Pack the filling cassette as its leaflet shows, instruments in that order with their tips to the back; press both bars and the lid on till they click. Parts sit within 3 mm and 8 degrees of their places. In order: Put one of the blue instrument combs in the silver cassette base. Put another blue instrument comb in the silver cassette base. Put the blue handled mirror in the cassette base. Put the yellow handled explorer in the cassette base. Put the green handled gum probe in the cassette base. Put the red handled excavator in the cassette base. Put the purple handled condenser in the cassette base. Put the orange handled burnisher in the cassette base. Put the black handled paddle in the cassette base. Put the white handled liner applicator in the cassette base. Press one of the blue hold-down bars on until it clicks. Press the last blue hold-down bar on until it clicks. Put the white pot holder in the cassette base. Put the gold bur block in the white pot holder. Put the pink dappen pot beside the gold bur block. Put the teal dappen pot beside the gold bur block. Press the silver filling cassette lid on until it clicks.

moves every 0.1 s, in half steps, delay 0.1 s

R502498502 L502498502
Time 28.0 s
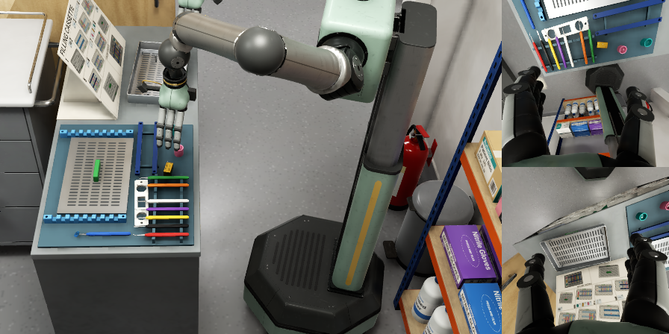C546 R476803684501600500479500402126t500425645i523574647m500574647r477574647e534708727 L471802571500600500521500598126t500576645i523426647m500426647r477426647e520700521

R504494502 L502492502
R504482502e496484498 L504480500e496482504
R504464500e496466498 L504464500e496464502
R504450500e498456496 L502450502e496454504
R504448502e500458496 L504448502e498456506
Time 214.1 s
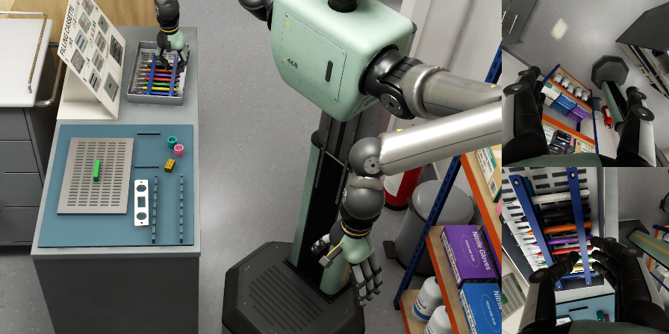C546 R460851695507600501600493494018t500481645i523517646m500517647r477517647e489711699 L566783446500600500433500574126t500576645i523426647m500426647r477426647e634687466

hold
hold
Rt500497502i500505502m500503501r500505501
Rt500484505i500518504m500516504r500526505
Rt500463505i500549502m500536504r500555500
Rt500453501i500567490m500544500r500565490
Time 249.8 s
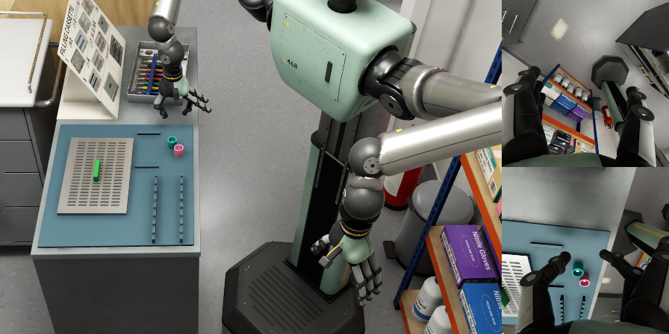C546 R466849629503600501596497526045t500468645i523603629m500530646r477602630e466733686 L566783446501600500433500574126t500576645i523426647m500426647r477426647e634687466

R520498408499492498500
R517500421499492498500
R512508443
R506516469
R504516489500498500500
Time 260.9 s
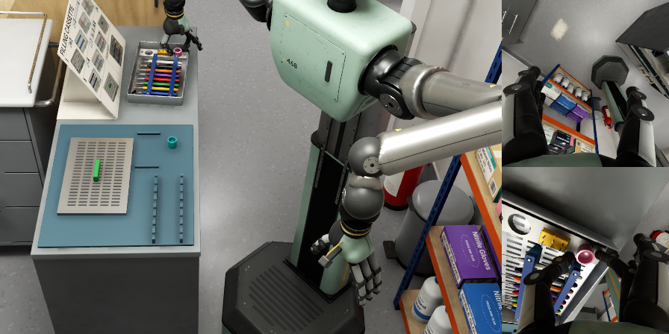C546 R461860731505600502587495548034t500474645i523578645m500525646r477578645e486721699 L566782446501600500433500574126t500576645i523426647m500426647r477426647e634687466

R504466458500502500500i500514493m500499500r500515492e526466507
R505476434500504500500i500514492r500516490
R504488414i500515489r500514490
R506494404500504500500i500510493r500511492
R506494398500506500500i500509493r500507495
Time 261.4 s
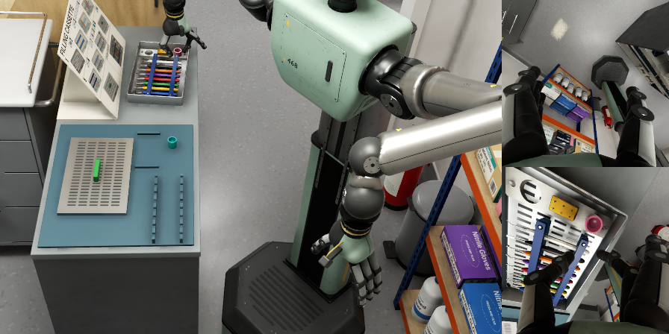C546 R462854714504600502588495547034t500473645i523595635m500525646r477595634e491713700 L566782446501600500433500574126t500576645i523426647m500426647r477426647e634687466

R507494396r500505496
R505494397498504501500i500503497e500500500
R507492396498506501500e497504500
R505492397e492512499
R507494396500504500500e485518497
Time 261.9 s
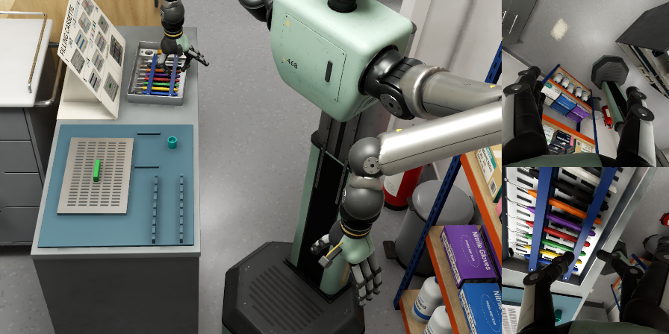C546 R463852686504600502591496542034t500473645i523602629m500525646r477602629e491713700 L566782446501600500433500574126t500576645i523426647m500426647r477426647e634687466

R505494397500506500500
R507494398
R505494397499504498500
R505494397500506500500
R505494397
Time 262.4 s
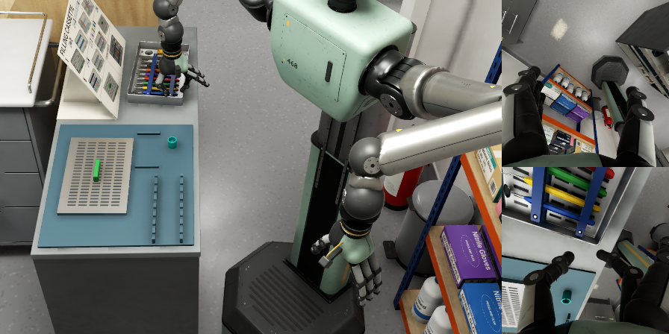C546 R463851658504600502592496538034t500473645i523602629m500525646r477602629e481720696 L566783446500600500433500574126t500576645i523426647m500426647r477426647e634687466

R508494397500504500500
R507494396
R505492397500504500500
R506494401500506500500
R506498414
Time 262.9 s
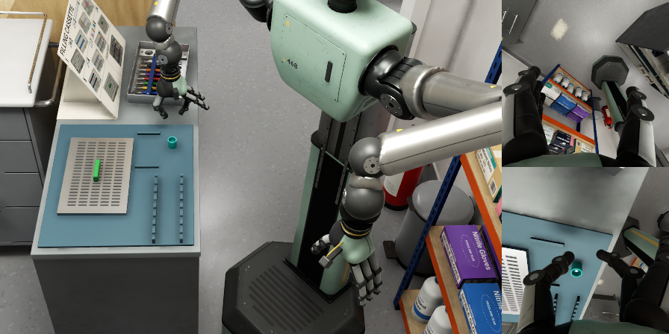C546 R464849630504600502594496535034t500473645i523603629m500525646r477602629e466733686 L566783446500600500433500574126t500576645i523426647m500426647r477426647e634687466

R505502431500504500500
R504510455
R505518481
R503514497
hold
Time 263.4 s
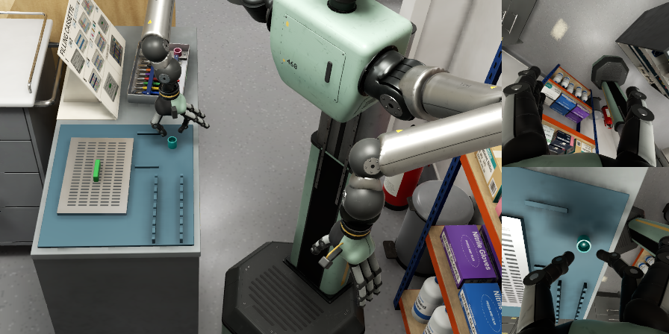C546 R465852616504600502595496532034t500473645i523602629m500525646r477602629e459741678 L566783445500600500433500574126t500576645i523426647m500426647r477426647e634687466

R501498502
hold
hold
hold
hold
hold
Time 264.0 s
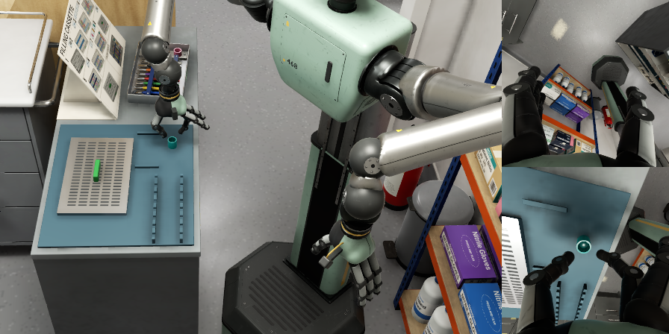C546 R465852616504600502595496532034t500473645i523602629m500525646r477602629e459741678 L566783446500600500433500574126t500576645i523426647m500426647r477426647e634687466

hold
R501506502
R501514502
R501520502
R501522502
R503522500
R503520500
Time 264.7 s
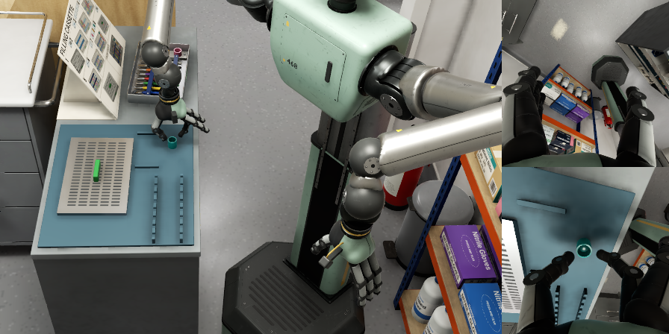C546 R465857616504600502595496532034t500473645i523603629m500525646r477602629e458743676 L566783446500600500433500574126t500576645i523426647m500426647r477426647e634687466

R501516502
R500510500
R501504502
hold
hold
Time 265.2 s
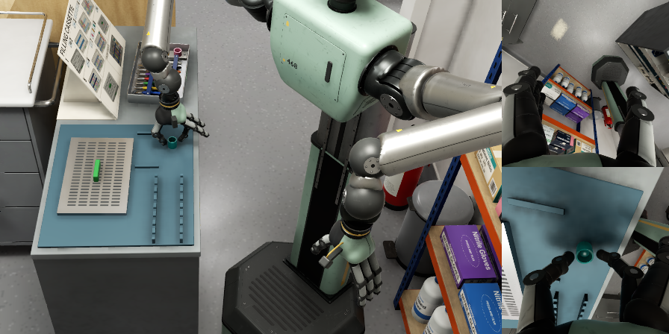C546 R465860616504600502595496532034t500473645i523603629m500525646r477602629e457744676 L566783446500600500433500574126t500576645i523426647m500426647r477426647e634687466

hold
Rt500503500m500497500
Rt500504500m500495500
Rt500504500
Rt500504500m500495500
Rt500504500m500495500
Rt500499500m500499500
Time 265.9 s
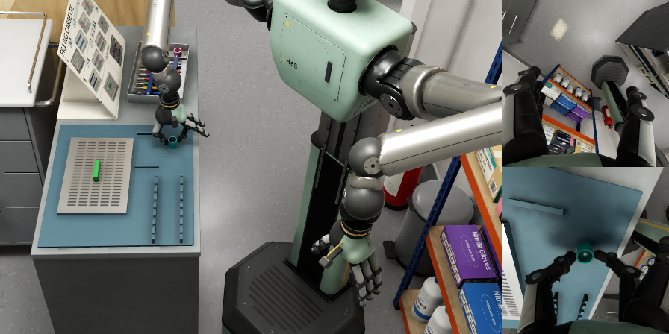C546 R465860616504600502595496532025t500478645i523602629m500520647r477602629e457744676 L566783446500600500433500574126t500576645i523426647m500426647r477426647e634687466

Rt500503499i500499501m500494498r500499501
Rt500508497i500496504m500487495r500495504
Rt500512496i500494505m500483493r500494505
Ri500494505r500494505
R501492502t500512496i500494505r500494505
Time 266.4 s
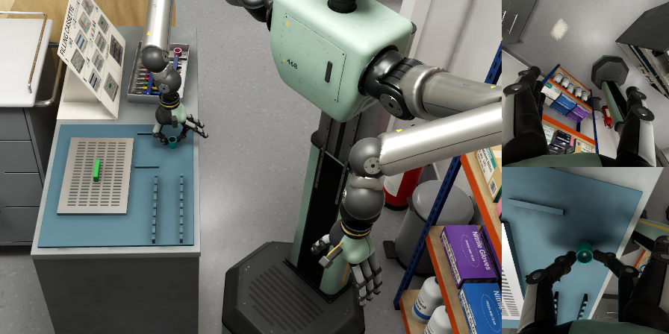C546 R465860616504600502595496532022t500478644i523597634m500518646r477597634e457744676 L566783446500600500433500574126t500576645i523426647m500426647r477426647e634687466

R501476502i500494505r500493505
R499462511i500493505r500493505
R495452528i500494504r500493504
R488458551500498500500r500493504
R483476577500496500500i500495503r500493504
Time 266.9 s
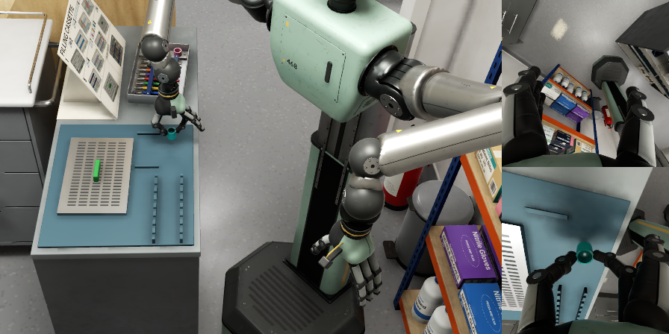C546 R463851622504600502594496533022t500479644i523589640m500518646r477587640e462737682 L566783445500600500433500574126t500576645i523426647m500426647r477426647e634687466

R477490594500496500500i500495503r500493504
R474496603498494501500r500494503e561452551
R473496605e561456545
R475496604500496500500i500498501r500497501e551458533
R475496607500496500500e543460524
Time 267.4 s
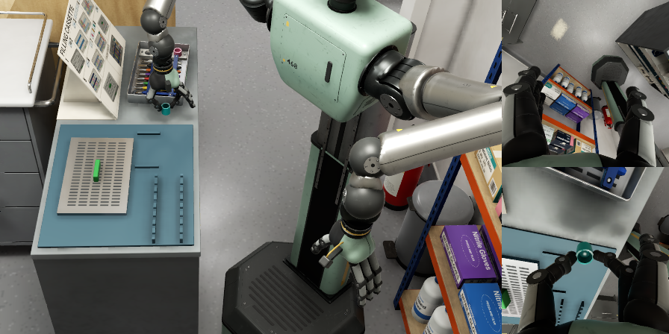C546 R457849649503600501593496537022t500479644i523584643m500518646r477579644e477724694 L566782446500600500433500574126t500576645i523426647m500426647r477426647e634687466

R475498607500494500500e541470521
R473496605i500498501r500499500e534476516
R475496604500496500500e527478511
R475496607501496502500e522482508
R473496605501496502500e515488506
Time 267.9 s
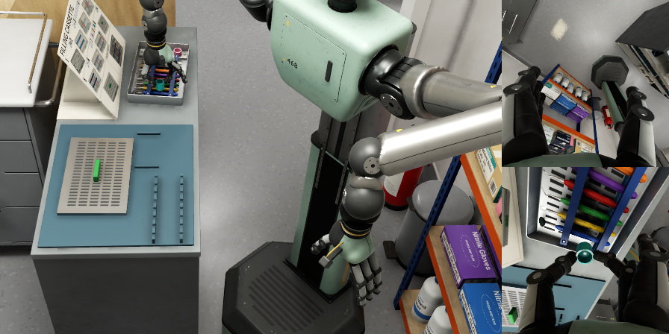C546 R449849677504600501591496541022t500479644i523582644m500518646r477577645e486717698 L566783446500600500433500574126t500576645i523426647m500426647r477426647e634687466

R475496604500496500500e507492502
R475496604500494500500e499496498
R476496606e496502498
R475496604501496502500e489508496
R475496604500496503500e485510494
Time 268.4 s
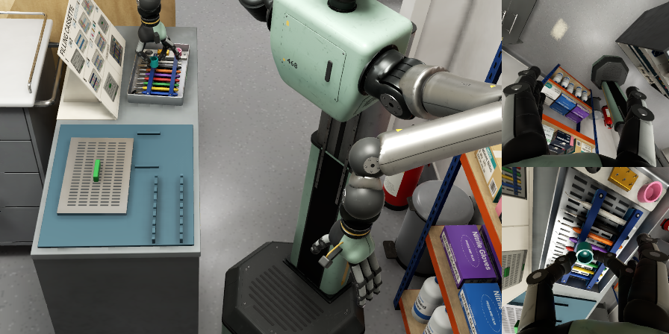C546 R442848706504600501589496545022t500479644i523582644m500518646r477577645e486716698 L566783446500600500433500574126t500576645i523426647m500426647r477426647e634687466

R476496603501494502500e482518494
R478498596
R480502582500496500500
R487508560
R493516532
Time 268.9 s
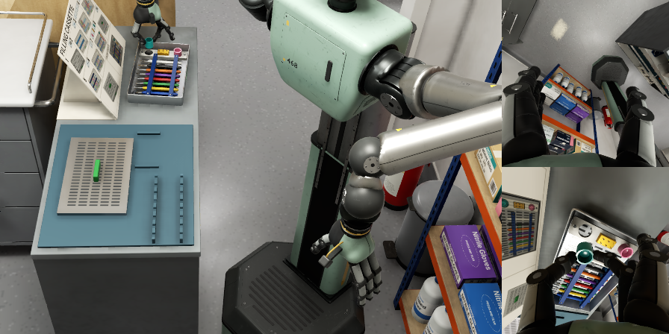C546 R436849729504600501588496548022t500479644i523582644m500518646r477577645e480723696 L566782446500600500433500574126t500576645i523426647m500426647r477426647e634687466

R499514514501500502500
R503506503
hold
hold
hold
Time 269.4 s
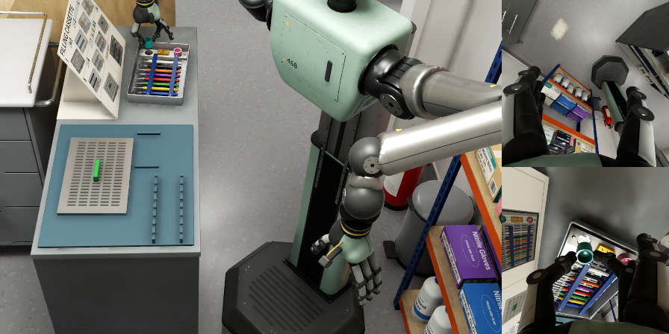C546 R435851731503600502588496548022t500479644i523582644m500518646r477577645e478725695 L566782446500600500433500574126t500576645i523426647m500426647r477426647e634687466

hold
hold
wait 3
R501506502
R501514502501500502500
R501522502
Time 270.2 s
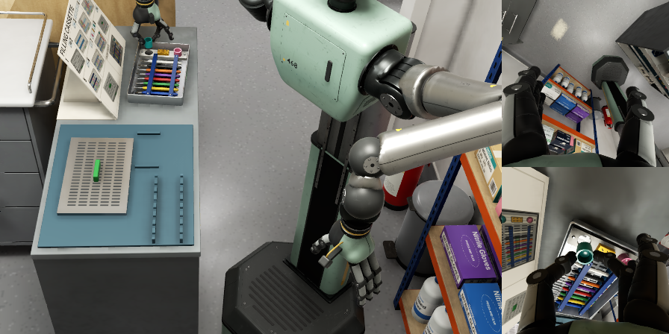C546 R435853731503600502588496548022t500479644i523582644m500518646r477577645e477726695 L566782446500600500433500574126t500576645i523426647m500426647r477426647e634687466

R503526500
R503528500
R503526500
R503518500
R503512500
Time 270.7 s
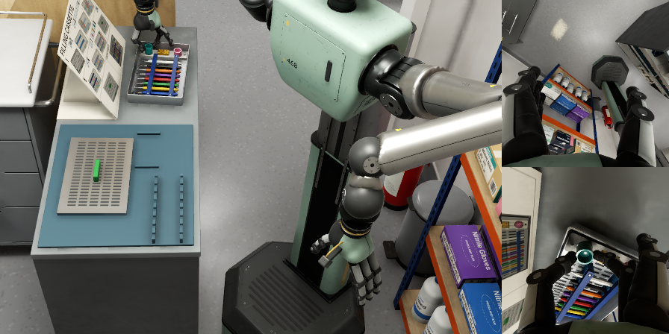C546 R435860732503600502588496548022t500479644i523582644m500518646r477577645e474731692 L566782446501600500433500574126t500576645i523426647m500426647r477426647e634687466

hold
R502500499
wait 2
Rt500506499m500492498
Rt500499500m500499500
Rm500501500
hold
Rt500499500
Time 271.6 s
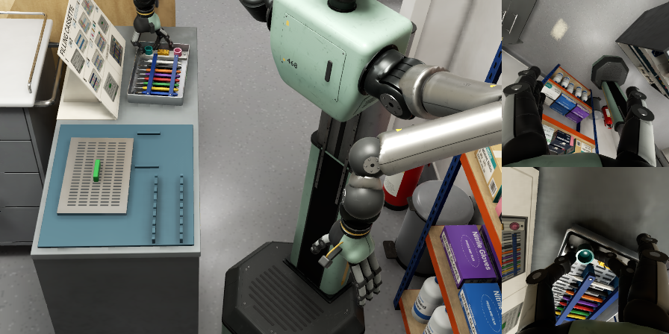C546 R435861731503600502588496548026t500477645i523582644m500520646r477578645e473732692 L566782446501600500433500574126t500576645i523426647m500426647r477426647e634687466

Rt500499500i500501499m500501500r500502499
Rt500496500i500503499m500504500r500503499
Rm500504500
Rt500498500i500505497r500506497
Ri500505496r500512493
R503492500i500506496
R503482500i500507495r500508495
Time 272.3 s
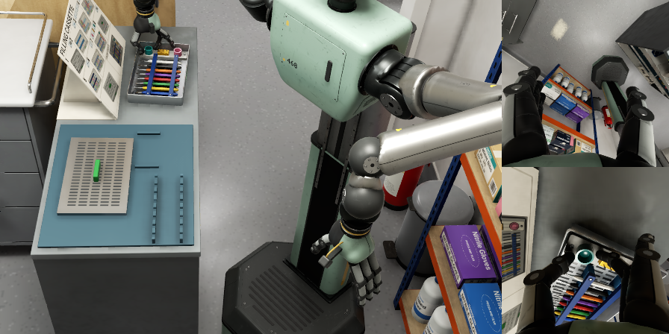C546 R435861731503600502588497548032t500474645i523586642m500524646r477587640e473732692 L566782446501600500433500574126t500576645i523426647m500426647r477426647e634687466

R504470502r500507496
R505458503i500505497
R504458502i500512491r500507496
R503468500i500511491m500501500r500506495
R502480499t500499500r500506495
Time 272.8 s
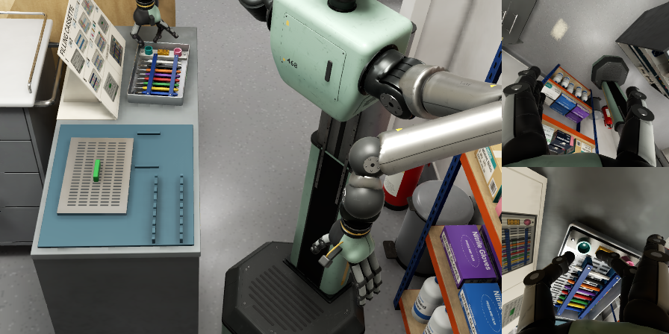C546 R435853732503600502588497548032t500474645i523595635m500524646r477596634e477726695 L566782446500600500433500574126t500576645i523426647m500426647r477426647e634687466

Ri500505496r500505496
Ri500504497
R503498500
hold
Rt500497501i500499501m500503501r500499501
Rt500486504i500492506m500514504r500492506
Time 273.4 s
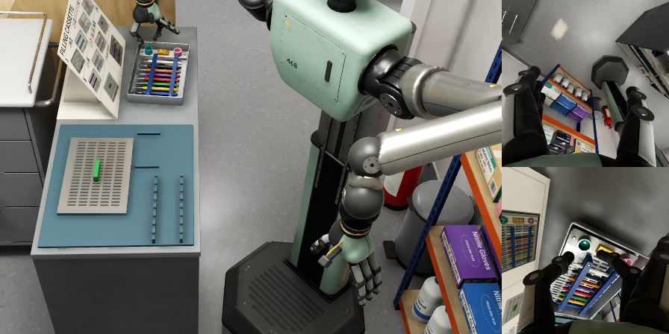C546 R435851731503600502588496548034t500473645i523602629m500525646r477602630e478724695 L566782446501600500433500574126t500576645i523426647m500426647r477426647e634687466

Rt500472505i500486510m500529504r500486510
Rt500460501i500480513m500541500r500480513
Rt500464497i500479511r500479511
Rt500476496m500520496
Rt500487497i500491504m500510497
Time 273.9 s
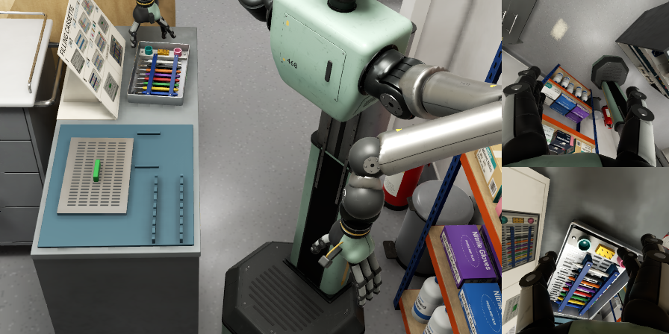C546 R435851731503600502588496548114t500434648i523579644m500566649r477579644e478725695 L566782446501600500433500574126t500576645i523426647m500426647r477426647e634687466

Rt500491497
Rt500495498r500499501
R504498492t500501499i500495500m500497500r500495501
R505498478500502500500t500506500i500492500m500493500r500492501
R508498457500504500500t500510500i500490500m500490500r500489500
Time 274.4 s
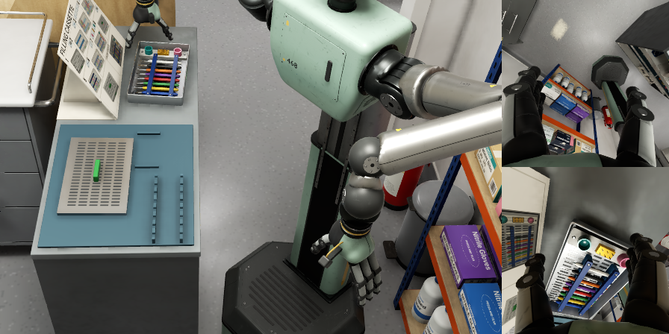C546 R435851730503600502588496548126t500426645i523571647m500571647r477572647e479724695 L566782446501600500433500574126t500576645i523426647m500426647r477426647e634687466

R512496436500504500500t500511500i500490500m500489500r500489500
R513496416500506500500t500509500i500490500m500489500r500490500
R514496405498508501500t500507500i500490500m500489500r500490500e520482509
R515498396498508501500t500506500i500489500m500489500r500489500e518490509
R517498395500510500500t500506500i500489500m500489500r500490500e514496507
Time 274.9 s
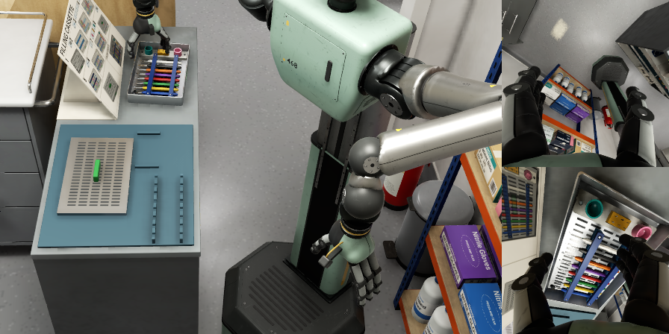C546 R438851710502600502590497543097t500440646i523555647m500554647r477555647e483719697 L566783446501600500433500574126t500576645i523426647m500426647r477426647e634687466

R515498393500510500500t500507500i500489500m500489500r500490500
R514498395500508500500t500508499i500489500m500489500r500489500
R515498393498508501500t500509499i500488500m500489500r500489500
R515498396498508501500t500510500i500488500m500489500r500489500
R517498395499508498500t500510500i500488500m500488500r500489500
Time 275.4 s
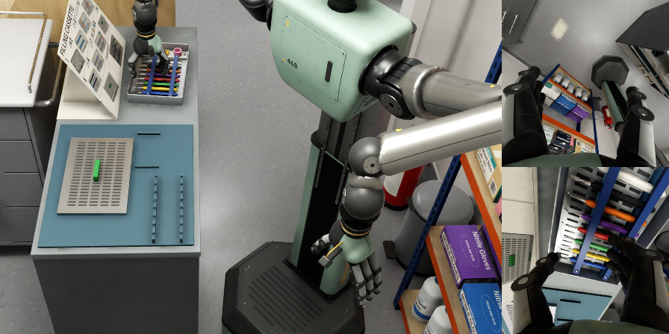C546 R441851681502600502594498535071t500450645i523538647m500538647r477539647e483719697 L566782446501600500433500574126t500576645i523426647m500426647r477426647e634687466

R515498396499510498500t500510500i500488500m500488500r500488500
R514498395498510501500t500510500i500488500m500488500r500488500
R512498396498508501500t500510500i500494500m500494500r500489500
R510498393500508500500t500511500i500494500m500494500r500494500
R504498395500508500500t500512500r500496500
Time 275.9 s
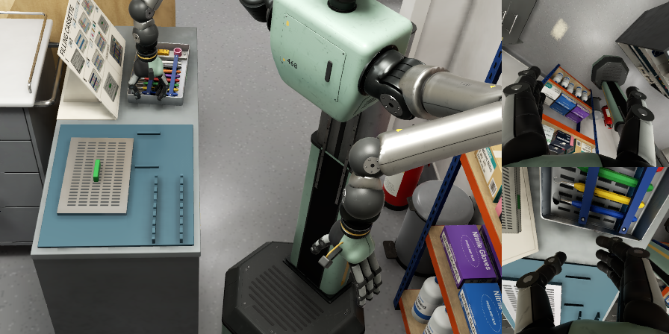C546 R445850652502600501596498527042t500463645i523524647m500523647r477523647e474726692 L566782446500600500433500574126t500576645i523426647m500426647r477426647e634687466

R495498394500508500500t500512500
R487498394500510500500t500502499i500498499m500498499r500498499
R478498396498510501500t500505498i500496499m500497499r500496499
R471498399498508501500t500503500i500499500m500500499r500499500
R463498406500508500500t500505500i500501500m500501500
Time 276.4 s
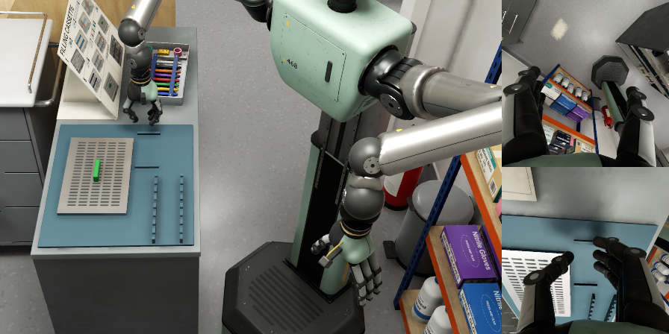C546 R440850624501600501598499519028t500473644i523519646m500519646r477519646e460738679 L566783446500600500433500574126t500576645i523426647m500426647r477426647e634687466

R456496406500508500500e446536423
R447496411498508501500t500502499i500499500m500499500r500499499
R440496415498508501500t500506498i500496499m500497499r500497499
R441498419500508500500t500501500i500500501m500501500r500501500
R439496418500508503500
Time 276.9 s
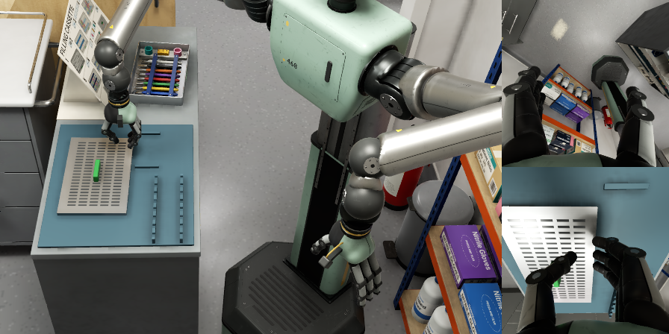C546 R426850600501600500599499512021t500479644i523518646m500518646r477518646e447747659 L566783446500600500433500574126t500576645i523426647m500426647r477426647e634687466

R443498425500508503500i500502500
R452502439501506502500i500501500
R466508456500504500500
R482516476498502501500
R494516492
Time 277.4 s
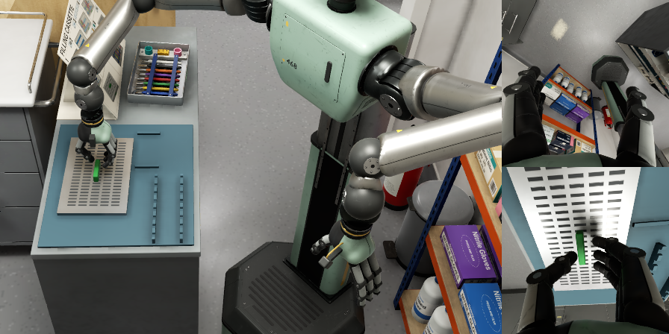C546 R413852583501600500600499506024t500478645i523520647m500520646r477520647e442751642 L566783445500600500433500574126t500576645i523426647m500426647r477426647e635687466

hold
R501500502
hold
hold
hold
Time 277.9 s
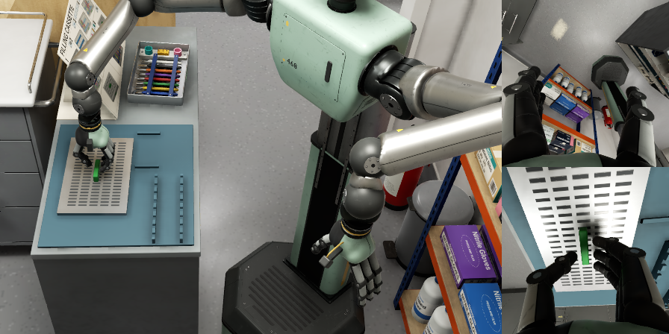C546 R412853582500600500600500506024t500478645i523520647m500520646r477520647e442752642 L566783446500600500433500574126t500576645i523426647m500426647r477426647e635687466

hold
R501500502
hold
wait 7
R501506502
R503516503
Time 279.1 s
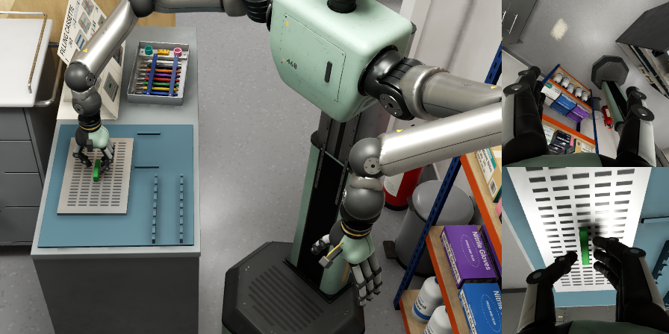C546 R412854582500600500600500506024t500478645i523520647m500520646r477520647e442752642 L566783446500600500433500574126t500576645i523426647m500426647r477426647e635687466

R503526503
R501528502
R500522500
R501514502
R503506500
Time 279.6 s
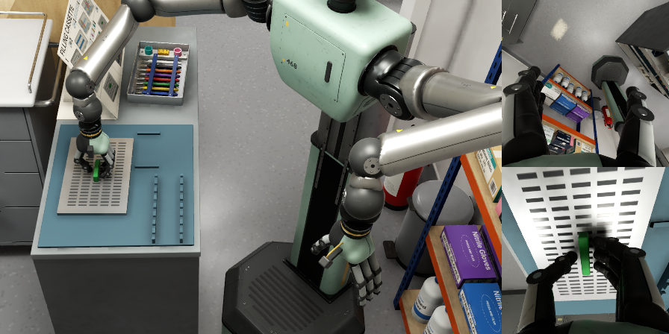C546 R412861582500600500600500506024t500478645i523520647m500520646r477520647e443755640 L566783446500600500433500574126t500576645i523426647m500426647r477426647e635687466

hold
R501498502
hold
Rt500501500i500498500m500499500r500498500
Rt500504500i500495500m500496500r500495500
Ri500495500
Rt500504501i500494500m500496501r500495500
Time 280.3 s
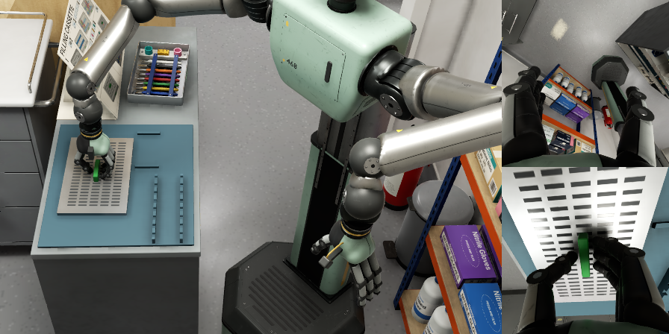C546 R412861582500600500600500506021t500480645i523517647m500518646r477517647e443755640 L566783446500600500433500574126t500576645i523426647m500426647r477426647e635687466

Rt500504501i500494500m500496501r500495500
Rt500504500i500494500m500495500r500495500
Rt500506500i500499500m500494500r500495500
Rt500501499i500500499m500494499r500500499
Rt500502499i500497499m500499499r500498499
